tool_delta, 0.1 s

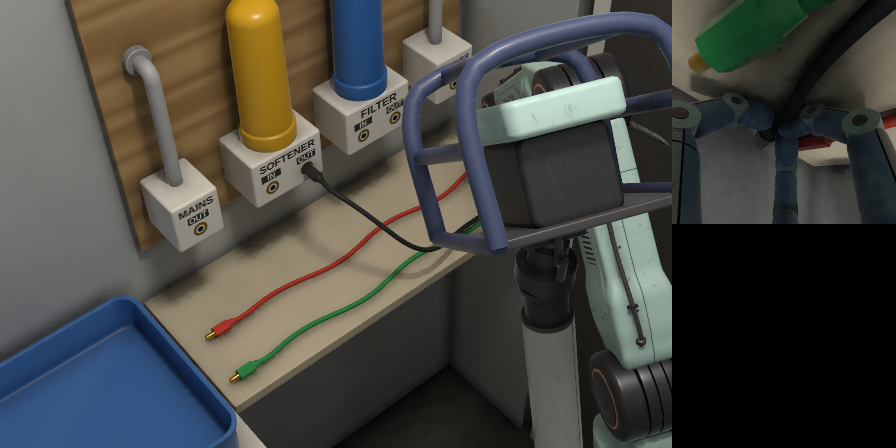R 225 1274 1361, 3 90 43, -92 -14 36, 5, tips 0 -17 132, 2 3 132, -9 8 129. Camera 1276, -4 72 70, 100 6 0

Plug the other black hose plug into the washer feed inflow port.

R500500501500500500501t500519487i479487474m518487483
